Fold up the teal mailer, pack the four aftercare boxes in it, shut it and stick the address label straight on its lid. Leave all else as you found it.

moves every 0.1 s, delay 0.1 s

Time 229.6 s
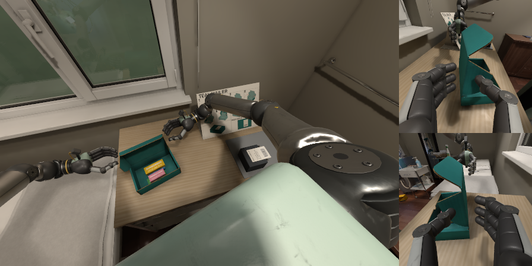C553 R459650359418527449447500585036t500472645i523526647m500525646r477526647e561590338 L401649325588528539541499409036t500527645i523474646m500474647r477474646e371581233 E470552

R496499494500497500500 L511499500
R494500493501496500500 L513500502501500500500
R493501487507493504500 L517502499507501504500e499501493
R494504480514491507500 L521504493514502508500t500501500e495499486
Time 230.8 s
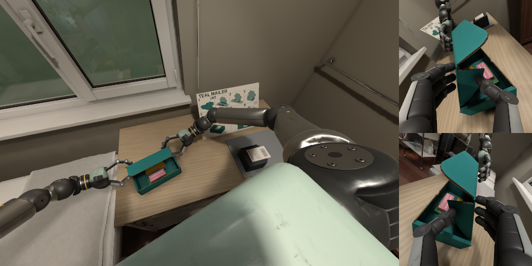C553 R460658340419534452441442556036t500472645i523528647m500526646r477526647e575593334 L419658315580534549523558422037t500528645i523473647m500474647r477474646e366581215 E470552

R507515488519498509500 L507515490517501513500t500500501
R505513491515498507500 L506512492514501510500i500502500
R503508494509499504500i500497500 L504508495508501506500t500499500
Rt500500499 Le500499504
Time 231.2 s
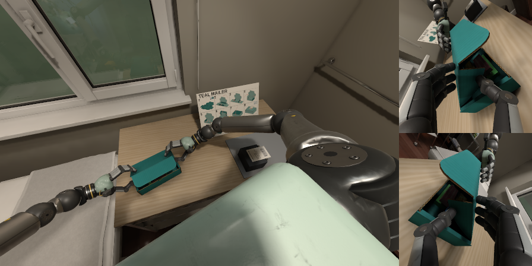C553 R463665336416535459449421536036t500472646i523528647m500526646r477526647e580595331 L421664311575536556509579439037t500529645i523473647m500474647r477474646e366583211 E470552

R500500499
Ri500496499 Lt500498500
hold
L498498499t500500499i500499500m500498500r500498500
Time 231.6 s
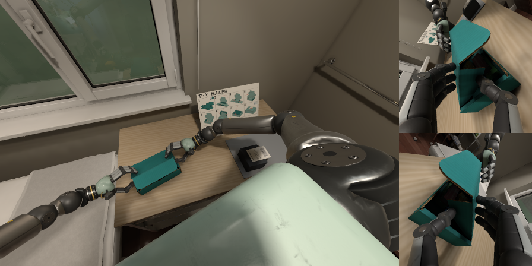C553 R463666335416535460451420533036t500472645i523527647m500526646r477526647e581595330 L421665310574536557507580441037t500529645i523474647m500474647r477474646e366583211 E470552

L487496492499500499500t500501500i500498500m500497500r500497500
Rt500501500 L476493485497499498500
L476485481490495496500t500501500i500498500m500499500
L484477482484491495500t500501500
